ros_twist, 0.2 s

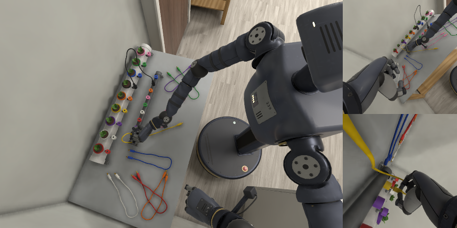R 688 -44 96, 96 -23 -17, 24 97 0, 1, tips 16 35 105, 18 57 108, 7 45 63, -10 43 56, -22 41 51. L 380 282 401, 0 0 -100, -77 64 0, 11, tips 17 -29 106, 17 -66 108, 6 -43 74, -10 -40 66, -22 -39 60. Base. Camera 429 222 1106, 2 -33 -94, -99 11 -5

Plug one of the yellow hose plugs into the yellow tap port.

right_twist: {linear: {x: 0.002, y: 0.002, z: 0.048}, angular: {x: 0.00, y: 0.00, z: 0.00}}
right_gripper: {position: 0.000}
right_thumb: {thumb_x: 0.000, thumb_y: 0.000, thumb_z: 0.000}
right_index: {index_x: 0.000, index_y: 0.000, index_z: 0.000}
right_middle: {middle_x: 0.000, middle_y: 0.000, middle_z: 0.000}
right_ring: {ring_x: 0.000, ring_y: 0.000, ring_z: 0.000}
right_little: {little_x: 0.000, little_y: 0.000, little_z: 0.000}
left_twist: {linear: {x: 0.000, y: 0.000, z: 0.000}, angular: {x: 0.00, y: 0.00, z: 0.00}}
left_gripper: {position: 0.011}
left_thumb: {thumb_x: 0.000, thumb_y: 0.000, thumb_z: 0.000}
left_index: {index_x: 0.000, index_y: 0.000, index_z: 0.000}
left_middle: {middle_x: 0.000, middle_y: 0.000, middle_z: 0.000}
left_ring: {ring_x: 0.000, ring_y: 0.000, ring_z: 0.000}
left_little: {little_x: 0.000, little_y: 0.000, little_z: 0.000}
cmd_vel: {linear: {x: 0.000, y: 0.000}, angular: {z: 0.00}}
